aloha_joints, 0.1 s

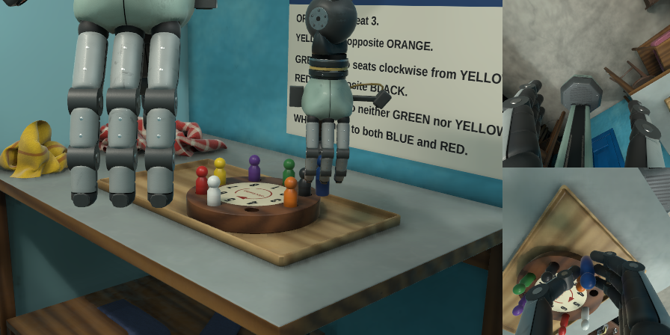R joints 110 16 116 114 54 5 53, 296 -573 101, 1 -1 -100, 0 100 -1, 19, tips 0 -18 144, 23 15 146, 0 19 146, -23 15 146. L joints 120 5 -112 97 -67 27 -88, 484 -31 253, 0 0 -100, 0 -100 0, 126, tips 0 76 145, 23 -74 147, 0 -74 147, -23 -74 147. Torso joints 743. Camera 404 419 359, 1 -97 -25, -100 -1 1
[2.088, 0.080, -1.951, 1.697, -1.173, 0.469, -1.529, 1.00, 0.000, 0.076, 0.145, 0.023, -0.074, 0.147, 0.000, -0.074, 0.147, -0.023, -0.074, 0.147, 1.919, 0.274, 2.029, 1.991, 0.941, 0.080, 0.927, 0.15, 0.000, -0.018, 0.144, 0.023, 0.015, 0.146, 0.000, 0.019, 0.146, -0.023, 0.015, 0.146, 0.743]

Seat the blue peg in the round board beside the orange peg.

[2.088, 0.078, -1.952, 1.695, -1.173, 0.470, -1.530, 1.00, 0.000, 0.076, 0.145, 0.023, -0.074, 0.147, 0.000, -0.074, 0.147, -0.023, -0.074, 0.147, 1.978, 0.205, 2.005, 1.956, 0.954, 0.173, 1.013, 0.03, 0.000, -0.016, 0.144, 0.023, 0.015, 0.146, 0.000, 0.015, 0.145, -0.023, 0.015, 0.146, 0.743]
